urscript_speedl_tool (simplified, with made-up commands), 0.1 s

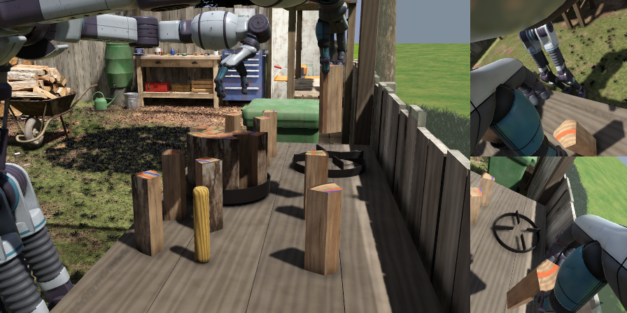R 253 99 1312, 2 100 -1, 46 0 89, 49, tips 22 23 153, 31 91 154, 6 92 154. L -10 227 1788, 1 100 0, 77 0 63, 91, tips 22 -2 153, 30 -113 154, 6 -114 154. Base. Camera 1344, 0 26 97, 100 1 0

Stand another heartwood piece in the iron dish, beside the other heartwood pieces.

right: speedl(in_tool([0.154, 0.033, -0.047, -0.02, 0.00, -1.22]), a=5)
right: rq_move(183)
right: set_thumb([0.000, 0.000, 0.000])
right: set_index([0.000, 0.000, 0.000])
right: set_middle([0.000, 0.000, 0.000])
left: speedl(in_tool([0.000, 0.000, 0.000, 0.00, 0.00, 0.00]), a=5)
left: rq_move(60)
left: set_thumb([0.000, 0.000, 0.000])
left: set_index([0.000, 0.000, 0.000])
left: set_middle([0.000, 0.000, 0.000])
set_base([0.000, 0.000, 0.00])
